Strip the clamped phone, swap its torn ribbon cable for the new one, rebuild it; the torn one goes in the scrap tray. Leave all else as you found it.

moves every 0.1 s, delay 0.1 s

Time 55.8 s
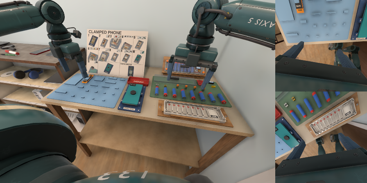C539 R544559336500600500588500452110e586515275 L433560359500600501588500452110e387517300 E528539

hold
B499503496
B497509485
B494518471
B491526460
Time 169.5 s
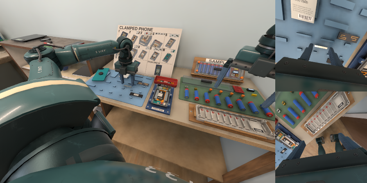C540 R577556315500600500566500425110e595514242 L486592379501600500594499465052e420541343 E548540

L500509500
hold
L500502500
hold
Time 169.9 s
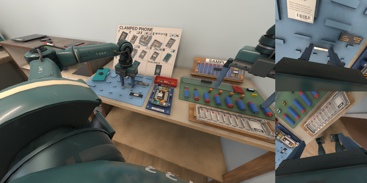C540 R577556315500600500566500425110e595514242 L486595379501600500594499465052e420541343 E548540

hold
L500500500500500500460
L500500500500500500460
L500500500500500500460
L500500500500500500490
L500500500500500500490
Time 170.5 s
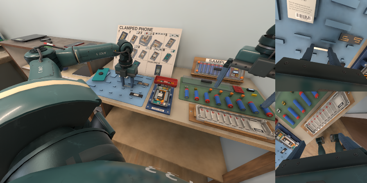C540 R577556315500600500566500425110e595514242 L486595379501600500594499465045e420541343 E548540

L500500500500500500490
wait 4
L500493499
L502486498
L508477494
L517472487
L529477476
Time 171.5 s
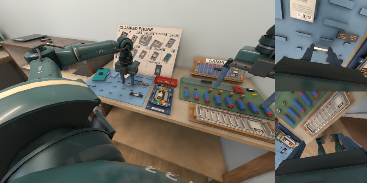C540 R577556315500600500566500425110e595514242 L488590378501600500594499465045e421541343 E548540

L539486468e522492513
L544495464e528490515
L546498463
L546500462
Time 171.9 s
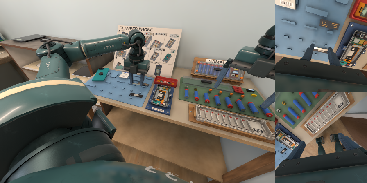C540 R577557315500600500566500425110e595514242 L502583366500600501594500465045e429538348 E548540

L545500463
L541502466
L536504470
L525507479
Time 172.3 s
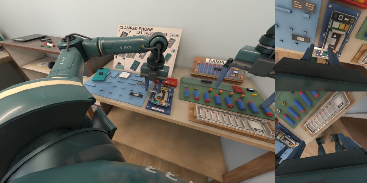C540 R577556315500600500566500425110e594514242 L518583352500600501594500465045e445535354 E548540

L514508489
L505506496
hold
hold
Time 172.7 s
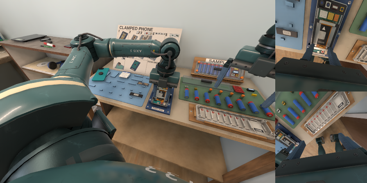C540 R577556315500600500566500425110e594514242 L527586344501600500594500465045e453535356 E548540

hold
L500504500
L500507500
L500508500
L500507500
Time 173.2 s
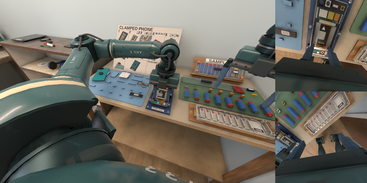C540 R577556315500600500566500425110e594514242 L527587344501600500594500465045e453535356 E548540

L500508500
L500508500
L500511500500501501500e502498500
L500513499e502499500
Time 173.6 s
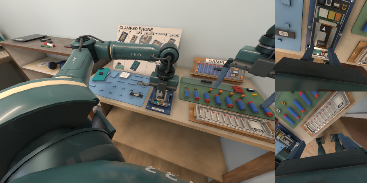C540 R577556315500600500566500425110e595514243 L527589344501600501594500465045e453536356 E548540

Le501502500
hold
L500510500
L500508500
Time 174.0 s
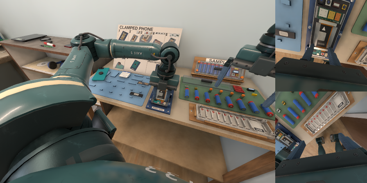C540 R577555315500600500566500425110e595513243 L527588345500600501594500465045e453534356 E548540

L500505500
L500502499500500500500
hold
hold
